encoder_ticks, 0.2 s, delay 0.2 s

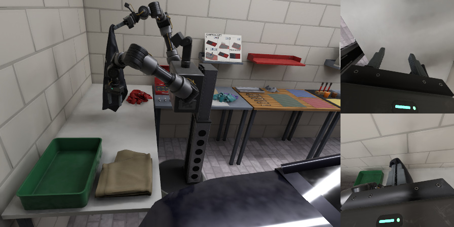R joints 162 16 -102 91 -71 12 -18, 521 -80 1494, 87 16 -47, 19 -98 0, 3. L joints 127 17 -120 102 -65 31 57, 516 148 1062, 0 0 -100, 90 -44 0, 65. Torso joints 708. Base. Camera 334 1353 1626, -13 -88 -46, -99 11 7
3890,2228,884,3082,1241,2185,1838,3,3496,2237,685,3211,1307,2398,2695,65,708,0,0,2048

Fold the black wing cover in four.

3890,2227,883,3083,1240,2182,1839,3,3496,2237,685,3212,1307,2398,2695,65,708,0,0,2048
